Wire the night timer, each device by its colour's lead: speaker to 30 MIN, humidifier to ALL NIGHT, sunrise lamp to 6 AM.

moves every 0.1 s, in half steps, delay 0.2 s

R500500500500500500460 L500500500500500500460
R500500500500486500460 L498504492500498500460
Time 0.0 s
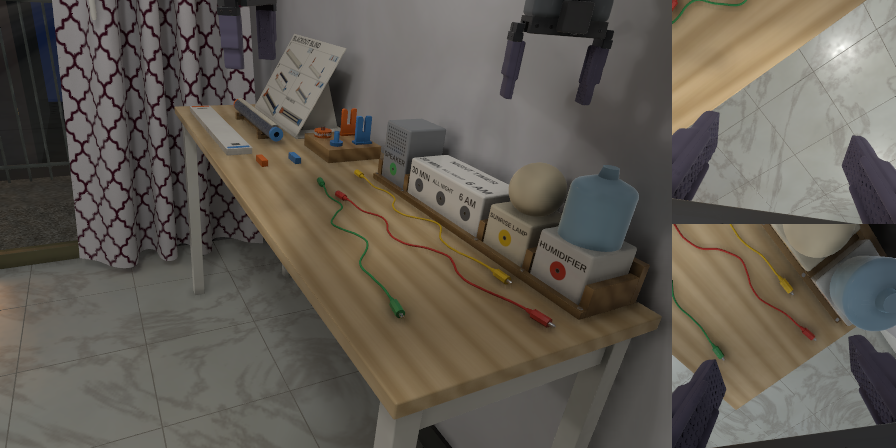C525 R575529424500600500600500496094e621482356 L469527452505600503467504406094e466487363

R500500500500464500460 L492510482499498503460
R500500500500440500500 L482522460499496507460
R500500500500418500500 L472536438499492510460
R499500498500408500460 L467544425500492512471
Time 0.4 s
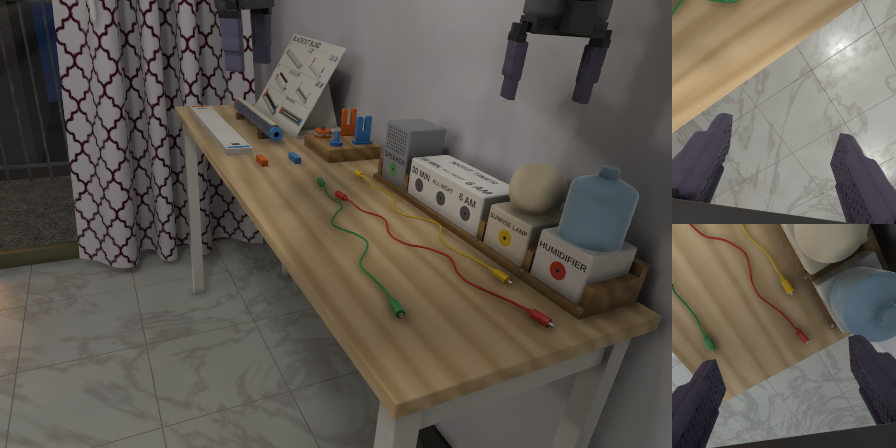C525 R575529424500600500597500523083e620482355 L467530448503600503469503405061e464489358

R499500498500406500464 L465544421500492512500
R500500500502406499500 L466544423500490512500
R500500500502406499500 L464544424499490514500
R495506496502420499500e492500491 L463544422499492514500
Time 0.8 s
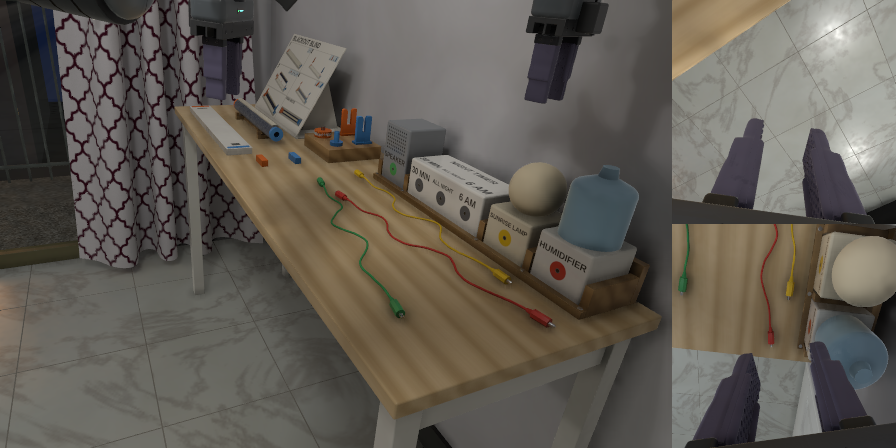C525 R575529424500600500551500586032e617483351 L458541429492600502477500403032e456495341

R488518491501444497500 L465542421501492513500
R475536480503460489500 L466542423501490513500
R456556467506466485500 L466544423500492512500
R448568460507468484500 L466544423500492512500
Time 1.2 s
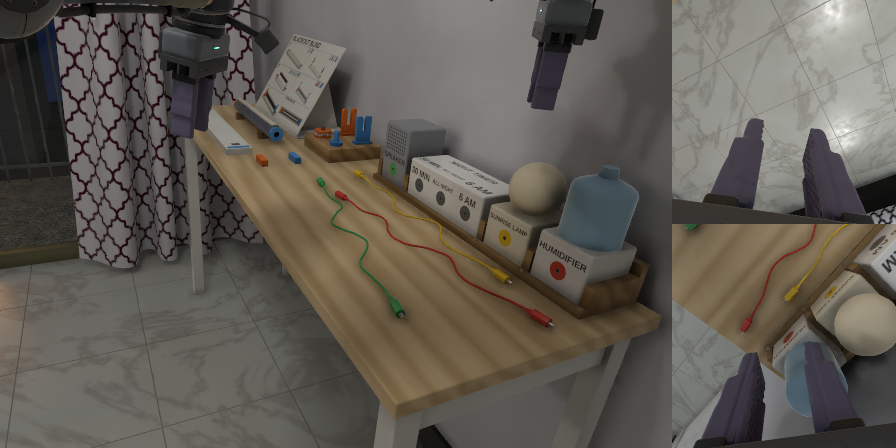C525 R570535420505600503510497599032e618482351 L450550411481598501483498401032e446496325

R444572458508470482500 L466542423501492513500
R444572458505470481500 L465542426502492512500
R447570459505470481500 L465542426502492512500
R445572455503470480500 L465542421501490513500
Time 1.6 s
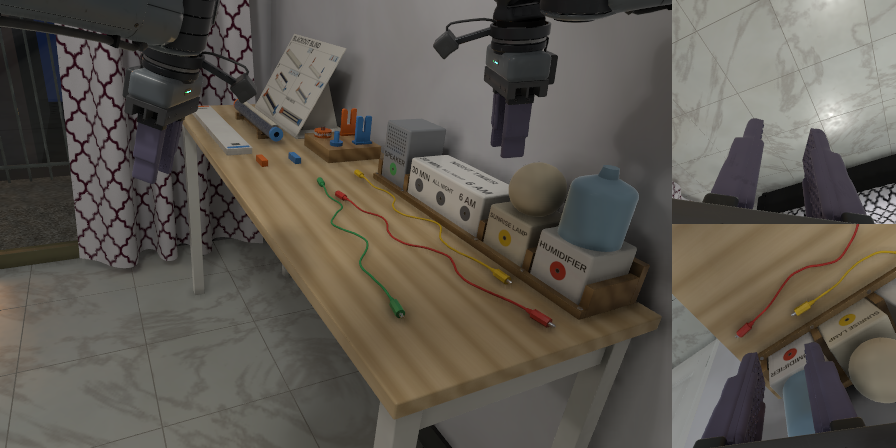C525 R558551411518598510485492599032e629479373 L443560394472596501490498401032e438493311

R446572457502470478500 L463542422502490512500
R444570458500472479500 L463542422502492512500
R446570457500472479500 L466542420502492512500
R455556466499474482500 L474534437501494511500
